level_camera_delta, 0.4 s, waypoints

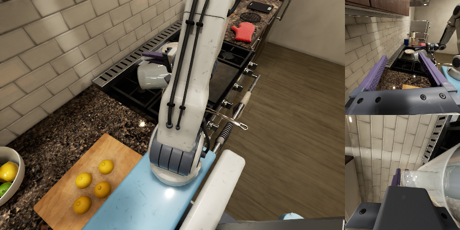R -100 373 536, -84 19 51, 21 98 0, 10. L -421 189 98, 34 8 94, 94 -11 -33, 80. Camera 678, 0 82 57, 100 0 0

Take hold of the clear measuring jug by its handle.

R519490500501500514490 L500500500
